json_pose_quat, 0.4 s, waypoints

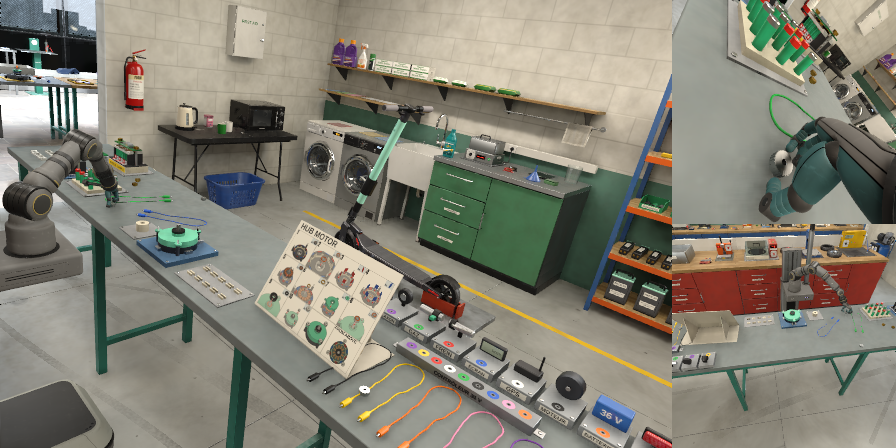R 475 416 4, 1 0 -100, 70 71 0, 24, tips 13 14 91, 13 64 91, 6 37 62. Base. Camera -322 -1571 773, 71 62 -34, 69 -71 15
{"arm": {"position": [0.475, 0.416, 0.004], "rotation": [0.003, 0.381, 0.925, 0.000], "gripper": 0.024, "thumb": [0.013, 0.014, 0.091], "index": [0.013, 0.064, 0.091], "middle": [0.006, 0.037, 0.062]}, "base": [0.000, 0.000, 0.000]}

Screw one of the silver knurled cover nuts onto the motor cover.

{"arm": {"position": [0.475, 0.416, 0.003], "gripper": 0.018, "thumb": [0.014, 0.018, 0.091], "index": [0.014, 0.059, 0.091], "middle": [0.006, 0.037, 0.063]}}
